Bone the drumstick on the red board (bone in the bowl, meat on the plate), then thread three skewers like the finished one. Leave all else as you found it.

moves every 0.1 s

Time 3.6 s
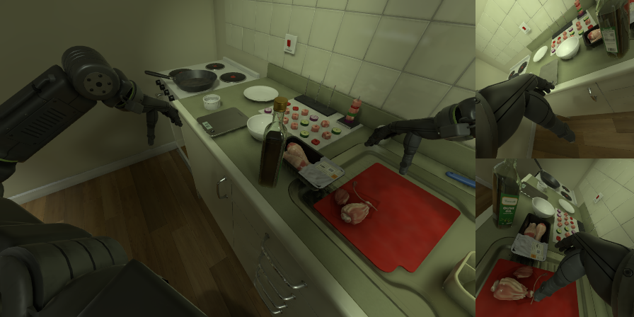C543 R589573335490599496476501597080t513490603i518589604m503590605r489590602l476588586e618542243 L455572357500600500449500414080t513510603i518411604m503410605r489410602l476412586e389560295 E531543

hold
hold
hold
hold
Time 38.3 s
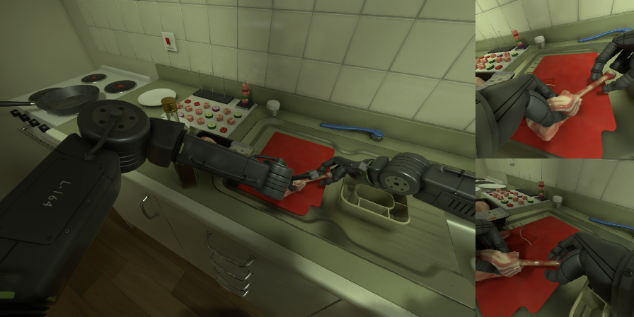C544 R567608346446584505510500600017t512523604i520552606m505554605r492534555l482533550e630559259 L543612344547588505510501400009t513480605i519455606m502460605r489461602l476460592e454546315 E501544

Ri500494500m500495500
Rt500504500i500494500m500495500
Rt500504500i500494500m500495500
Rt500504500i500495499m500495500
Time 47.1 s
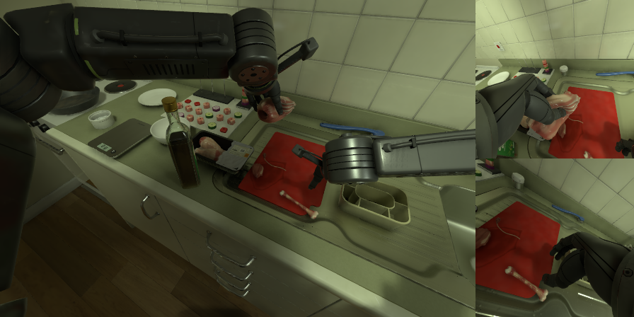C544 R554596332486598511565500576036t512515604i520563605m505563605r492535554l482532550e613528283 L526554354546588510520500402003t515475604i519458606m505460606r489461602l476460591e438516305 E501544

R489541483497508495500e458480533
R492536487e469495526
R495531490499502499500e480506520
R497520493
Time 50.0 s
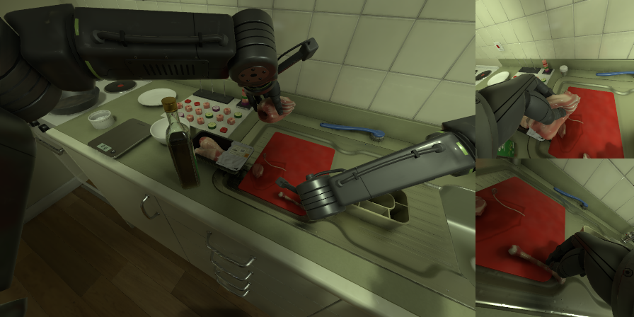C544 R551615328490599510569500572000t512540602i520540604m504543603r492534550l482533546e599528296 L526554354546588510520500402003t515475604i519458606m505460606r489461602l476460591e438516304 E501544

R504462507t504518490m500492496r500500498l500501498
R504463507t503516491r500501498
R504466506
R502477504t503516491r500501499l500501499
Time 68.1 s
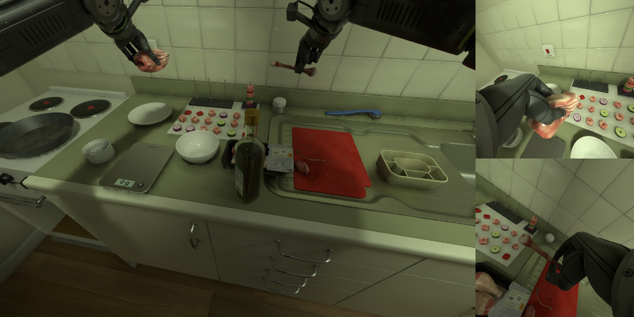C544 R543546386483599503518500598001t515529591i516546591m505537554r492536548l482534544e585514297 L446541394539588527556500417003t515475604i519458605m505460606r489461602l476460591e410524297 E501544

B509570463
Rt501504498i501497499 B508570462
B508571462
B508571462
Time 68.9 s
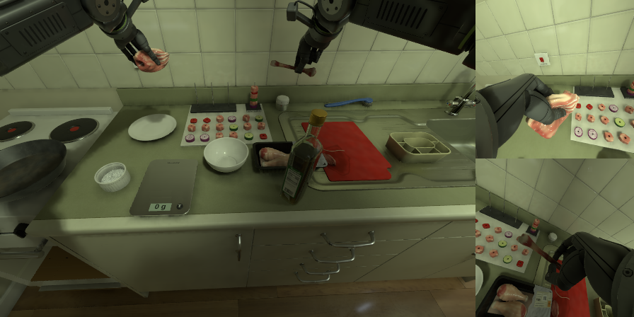C544 R543546386483599503518500598001t515529590i516547591m505537554r492536548l482534544e583514296 L446541395539588527556500417003t515475604i519458606m505460606r489461602l476460591e408524298 E501544

B507565466
B507562467
B507559468
B506557470
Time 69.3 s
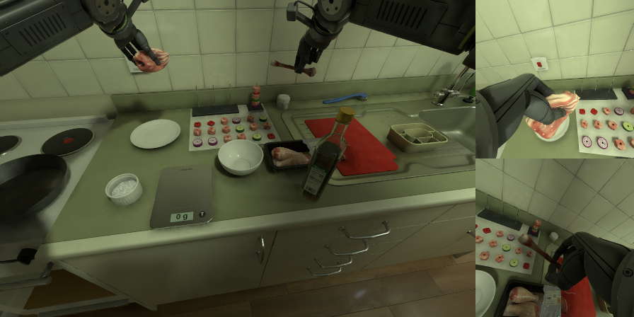C544 R543546386483599503518500598001t515529590i516547591m505537554r492536548l482534544e586514297 L446541395539588527556500417003t515475604i519458606m505460606r489461602l476460591e411524297 E501544

B506554471
B505551473
B505547475
B504543477
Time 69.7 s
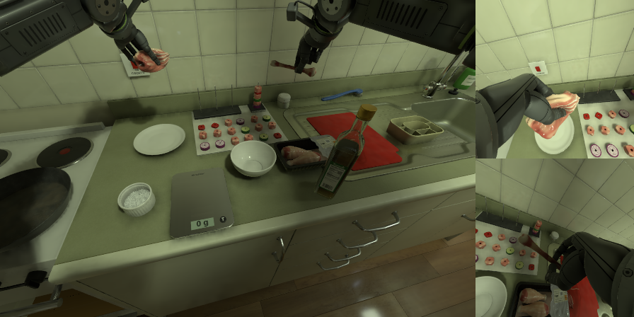C544 R543546386483599503518500598001t515529590i516547591m505537554r492536548l482534544e584514296 L446541394539588527556500417003t515475604i519458606m505460606r489461602l476460591e409523297 E501544

B504539479
B504536481
B503532483
B502527485
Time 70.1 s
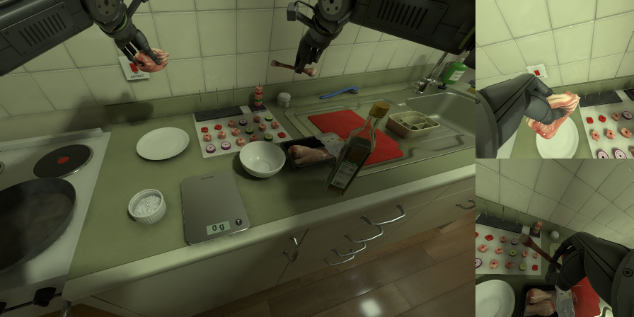C544 R543546386483599503518500598001t515529590i516547591m505537554r492536548l482534544e586514297 L446541394539588527556500417003t515475604i519458606m505460606r489461602l476460591e411523296 E501544

B502522488
B502518491
B501513493
B501508495
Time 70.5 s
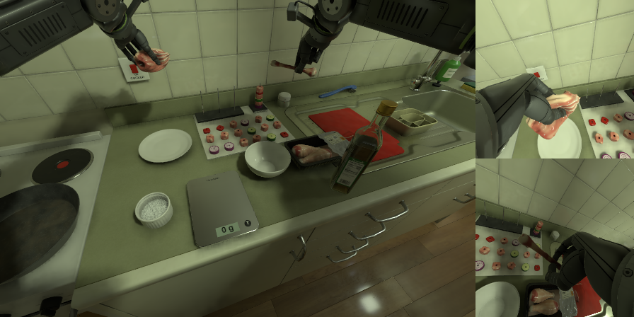C544 R543546386483599503518500598001t515529590i516547591m505537554r492536548l482534544e586514296 L446541394539588527556500417003t515475604i519458606m505460606r489461602l476460591e411523296 E501544

hold
hold
hold
hold
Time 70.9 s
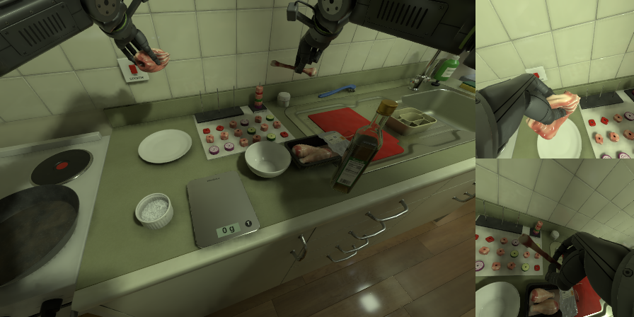C544 R543546386483599503518500598001t515529590i516547591m505537554r492536548l482534544e586514296 L446541394539588527556500417003t515475604i519458605m505460606r489461602l476460591e410523296 E501544

hold
hold
R497509494 L497510499
R494519488500500499500 L495521500500499500500
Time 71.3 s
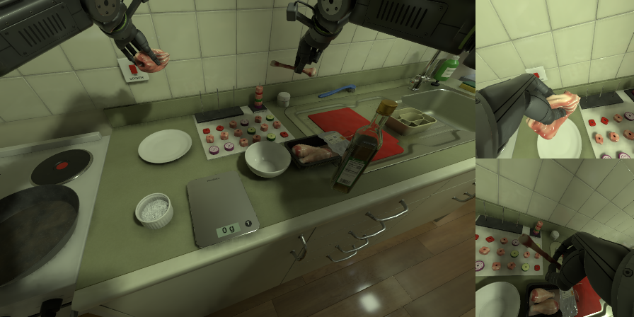C544 R543546386483599503518500598001t515529590i516547591m505537554r492536548l482534544e586514297 L446541394539588527556500417003t515475604i519458606m505460606r489461602l476460591e410524296 E501544

R490529483 L491533501500498500500
R487535480500500499500 L488540502500498500500
R486539478499500499500e506503499 L487545503500498500500
R485541477499500498500 L486547503500497500500
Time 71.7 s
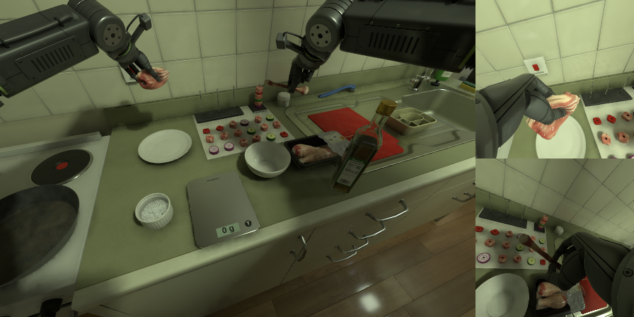C544 R539558380485599503518500598001t515529590i516547591m505537554r492536548l482534544e589515295 L442555396538588528558500419003t515475604i519458606m505460606r489461602l476460591e406530296 E501544

R486541476 L487547503500497500500e494518501
R486541476500501498500 L487546502500497500500e495517501
R486540477 L488546502500498500500e496518502
R487538478499501499500 L488544502500498500500e497517502
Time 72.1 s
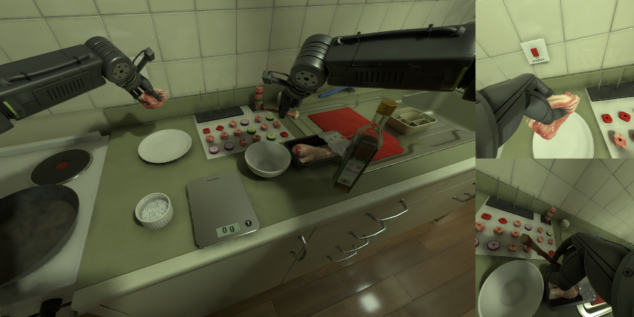C544 R534573372487599503519499598001t515529590i516547591m505537554r492536548l482534544e590516296 L438571397537588529561500421003t515475604i519458606m505460606r489461602l476460591e404536296 E501544

R489533481499500499500 L489538502500498500500e499515503
R491526485 L491529501500498500500e500513503
R495515490 L495517500
hold
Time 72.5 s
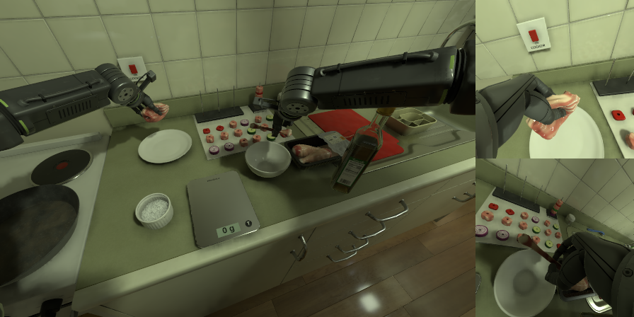C544 R530583367488599503519500598001t515529590i516547591m505537554r492536548l482534544e589517297 L434583398537588529563500422003t515475604i519458606m505460606r489461602l476460591e403541296 E501544

hold
hold
hold
hold
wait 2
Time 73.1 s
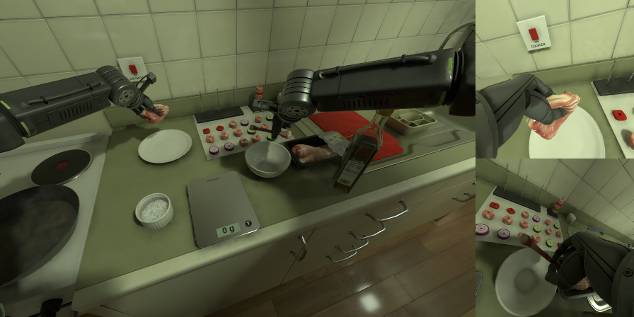C544 R530583367488599502519500598001t515529590i516547591m505537554r492536548l482534544e589518297 L434583398537588529563500422003t515475604i519458606m505460606r489461602l476460591e403541296 E501544

R500515498500500498500 L501515498
R500532498499500496500 L502532497
R499548498499500495500e493528517 L502549497
R499552498e495533517 L501555497
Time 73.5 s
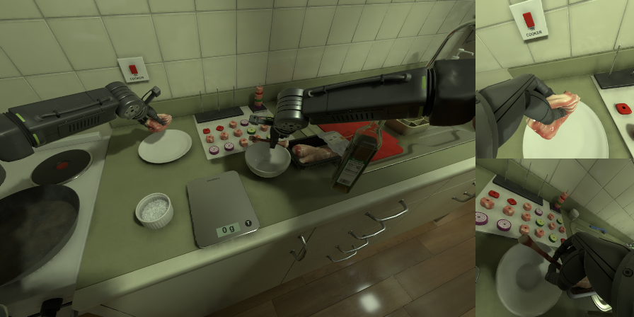C544 R530595367492600501519500598001t515529590i516547591m505537554r492536548l482534544e588522300 L434595398537588529563500422003t515475604i519458606m505460606r489461602l476460591e403545297 E501544

R500551498500500498500e496533515 L501554497
R501546498e495527512 L501548497
R501534498e496523509 L501536497
R501523498e499519506 L501524498
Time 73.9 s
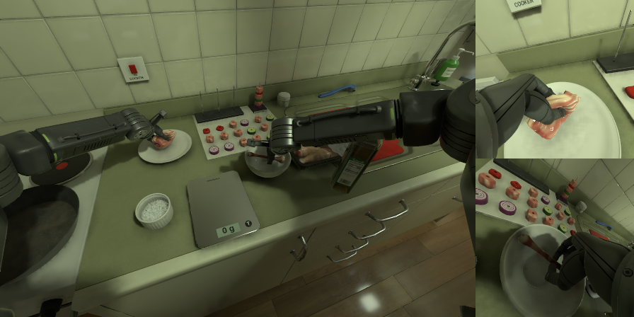C544 R530609366494600501519500598001t515529590i516547591m505537554r492536548l482534544e586532305 L434610398537588529563500422003t515475604i519458606m505460606r489461602l476460591e404552298 E501544

R501511498 L501512498
hold
hold
hold
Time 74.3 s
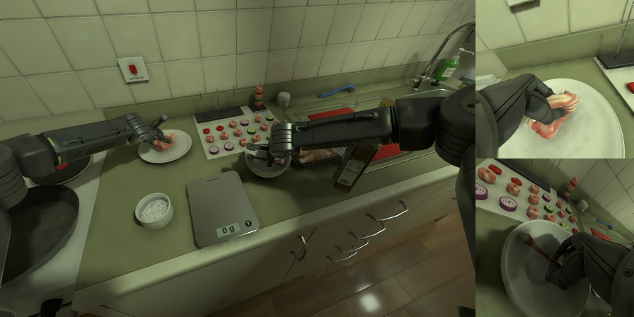C544 R530612366494600501519500598001t515529590i516547591m505537554r492536548l482534544e587534305 L434613398537588530563500422003t515475604i519458605m505460606r489461602l476460591e404554299 E501544

hold
R500500499t500503499i500497499 Lt501473489i497517492m499509495l501500500
R500501499t500501500i500499500 L500498499t499484495i499505498m498498499r500492502l497492502
Rt500499500i500501500 Lt498509501i500480502m499476502r498474503l497474503
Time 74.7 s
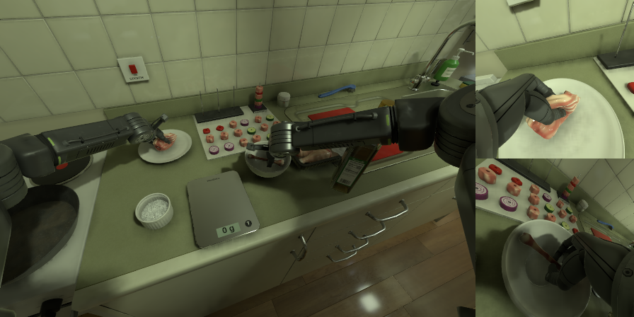C544 R530612366493600501519500598001t515529591i516547592m505537554r492536548l482534544e587534305 L434613398537588529563500422004t515475604i518457606m505459606r489459603l475458592e404554299 E501544

R501501499t500499500 Lt498526501i500467501m499462500r500461500l500464499
R501500499t500498499i500502499 Lt499528500i499467498m500469498r501470498
R501499499t500497500i500503500 Lt500523498i498475496r502484498l503484496
Rt500494500i499507500m500500501r500500501l500500501 Lt500509498i499489497m500491498r501492498l502490496
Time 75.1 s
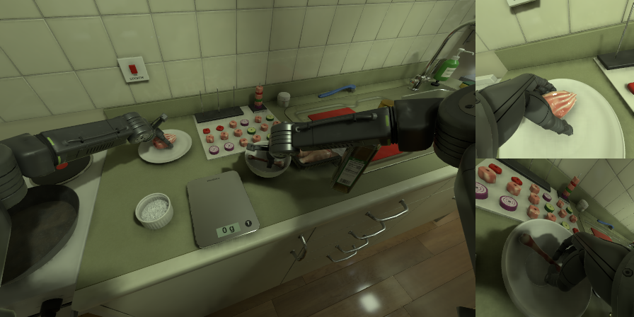C544 R530612366493600501519500598005t515526590i516550591m505537554r492536548l482534544e587535305 L434613398537588529563500422071t513504605i518418605m504421606r489422603l475423591e404554299 E501544

Rt500494501i499508500m500499504l500499503 Lt500501499i500498499m500496499l502493497
R501498499t500496500m500499506r500497503
R500496499t499499500i499504500m500499506r500497504l500500503
R500492499m500500504r500498503l500500502
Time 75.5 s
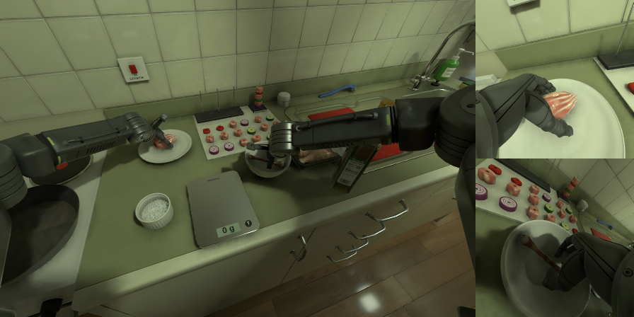C544 R530611366493600501519500598013t514521591i515557591m505536561r492533552l481533547e587534305 L434613398537588529563500422072t513503604i518418605m504418605r489418602l477418589e404554299 E501544

R500487498r500500502
R501474498r500500502l501500501
R501460498l501500501
R501446499e504474489 L501497498
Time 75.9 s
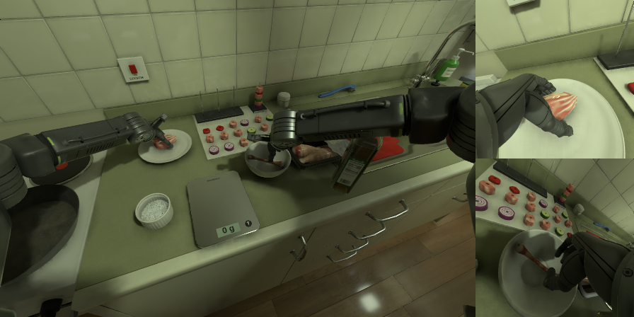C544 R530602366493600501519500598013t514521591i514558591m505536562r492533554l482533549e588531304 L434613398537588529563500422072t513503604i518418605m504418605r489418602l477417589e404554299 E501544

R501438498500501501500r500501501l500500501e504471487 L501496498
R505435494501502504500e510471482 L501493498
R509436489502505508500r500501501e519476478 L500488499
R515446482504508513500e529484474 L500476499
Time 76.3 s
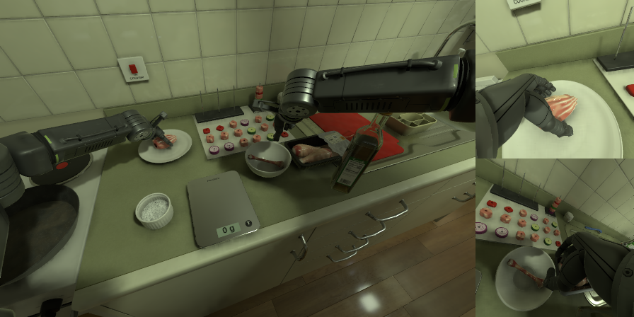C544 R532580364488599504523499597013t514521591i514558591m505536562r492534555l482533550e592521297 L434611398537588529563500422072t513503604i518418605m504418605r489418602l477417589e404553298 E501544

R518457478505510516500e534492472 L501463499
R519469478505510517500 L502451498
R516478480504508515500 L501442497e498475497
R511488487502506510500 L500439493500501500500e495474493
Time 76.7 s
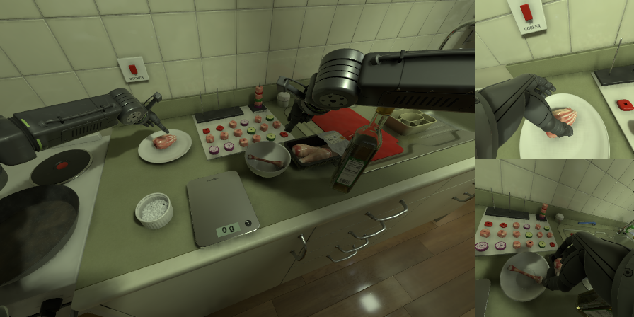C544 R536569358471595511533499594013t514521591i514558591m505536562r492534555l482533550e604519288 L434596398537588530563500422072t513503604i518418605m504418605r489418602l477417589e402547297 E501544

L499441486500503500500e490475487
L498451471500507500500e480481478
L498462457500511500500
L497475446500513500500
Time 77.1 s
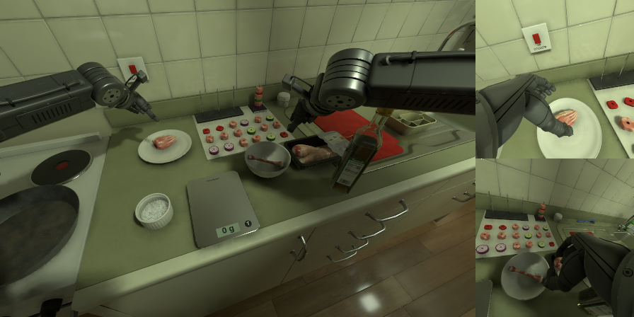C544 R537569357468594512535500594013t514521591i514558591m505536562r492534555l482533550e606519286 L434578387539588527556500417072t513503604i518418605m504418605r489418602l477417589e396539290 E501544

L497483440500514500500
L498488438499515500500
L498490437499516500500
L498490437499516500500
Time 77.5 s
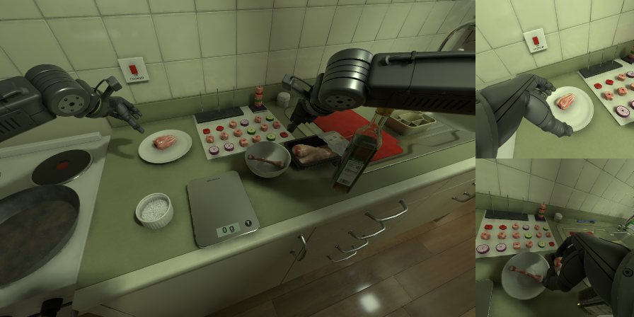C544 R537569357468594512535500594013t514521591i514558591m505536562r492534555l482533550e606519286 L433574369542588521543501410072t513503604i518418605m504418605r489418602l477417589e384541274 E501544

L498490437499515500500
L498490437499515500500
L498490439499515499500
L498492446499514499500
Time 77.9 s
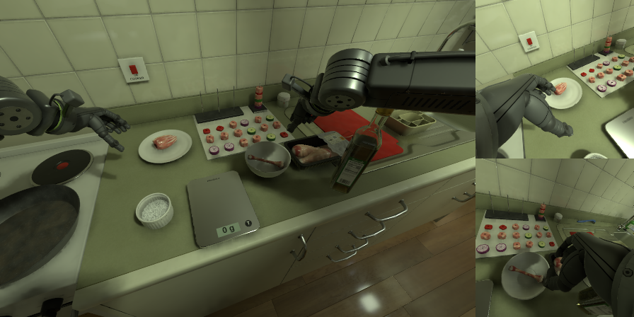C544 R537569357468594512535500594013t514521591i514558591m505536562r492534555l482533550e606519286 L432570345545588512525501403072t513503604i518418605m504418605r489418602l477417589e377546257 E501544

L499493456500511500500
L500496472500507500500
hold
hold
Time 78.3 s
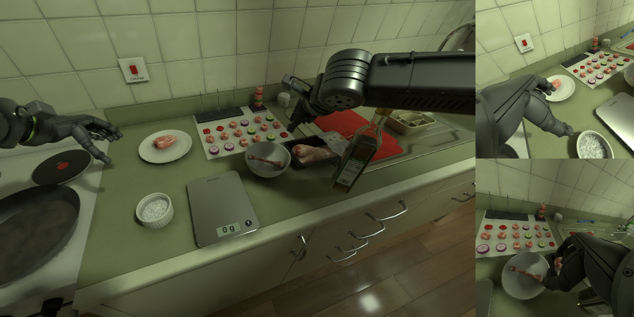C544 R537569357468594512535500594013t514521591i514558591m505536562r492534555l482533550e606519287 L432569336546588509517501401072t513503604i518418605m504418605r489418602l477417589e375550248 E501544

hold
hold
hold
B500499504
B499497511
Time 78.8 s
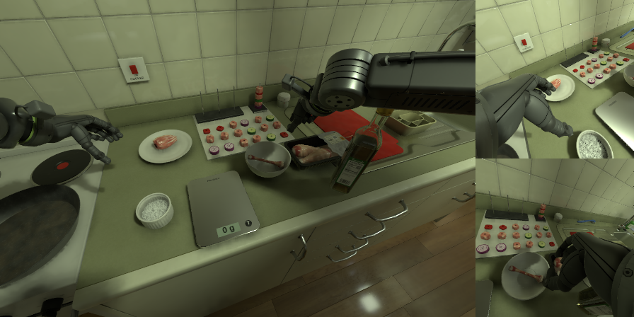C544 R537569357468594512535500594013t514521591i514558591m505536562r492534555l482533550e606519287 L432569336546588508517500401072t513503604i518418605m504418605r489418602l477417589e375550247 E501544

R501499499 B498495519
B498492527
B498490535
B497488543
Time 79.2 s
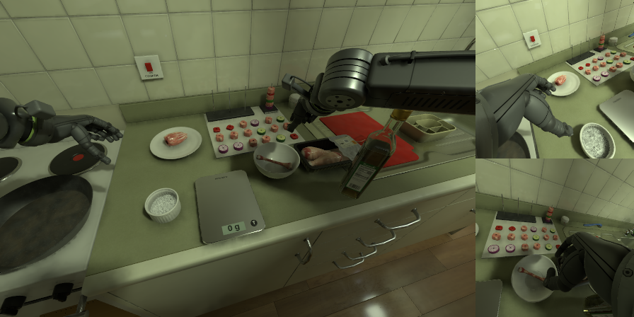C544 R538568357468594512535500594013t514521591i514558591m505536562r492534555l482533550e606519288 L432569336546588508517500401072t513503604i518418605m504418605r489418602l477417589e376550245 E501544

B496487549
B496485556
B496484562
B496482567
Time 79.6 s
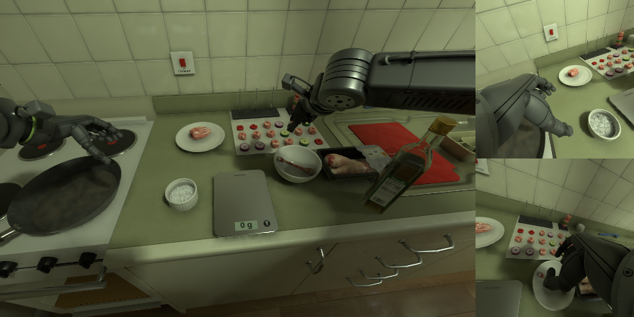C544 R538568357468594512535500594013t514521591i514558591m505536562r492534555l482533550e605519289 L432569336546588508517500401072t513503604i518418605m504418605r489418602l477417589e376550244 E501544

B495480571
B495479575
B495478579
B495478582
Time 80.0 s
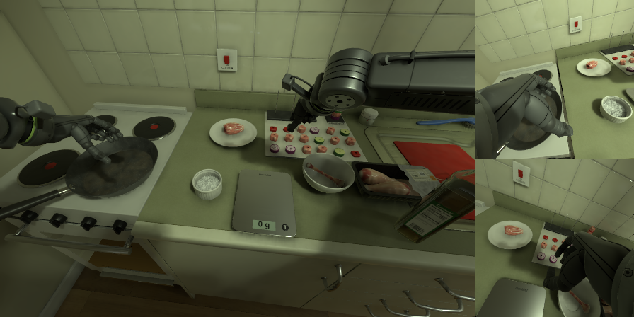C544 R537568357468594512535500594013t514521591i514558591m505536562r492534555l482533550e606519287 L432569336546588508517500401072t513503604i518418605m504418605r489418602l477417589e375550247 E501544

B495477584
B495477585
B495477585
B495477584
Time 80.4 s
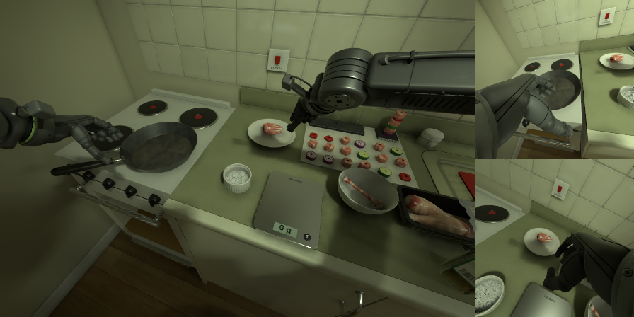C544 R537568357468594512535500594013t514521591i514558591m505536562r492534555l482533550e606519287 L432569336546588508517500401072t513503604i518418605m504418605r489418602l477417589e375550247 E501544

B494477583
B494478581
B495479578
B496480574
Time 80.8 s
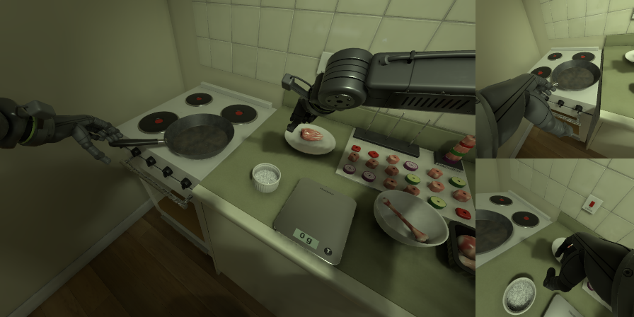C544 R537568358468594512535500594013t514521591i514558591m505536562r492534555l482533550e606519287 L432569336546588508517500401072t513503604i518418605m504418605r489418602l477417589e375550248 E501544

B496481570
B496482565
B496484560
B496485553
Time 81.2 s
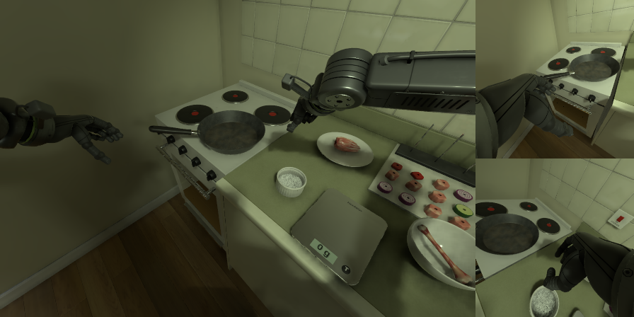C544 R537569357468594512535500594013t514521591i514558591m505536562r492534555l482533550e606519287 L432569336546588508517500401072t513503604i518418605m504418605r489418602l477417589e375550247 E501544

B496487547
B497489540
B498492532
B498494524
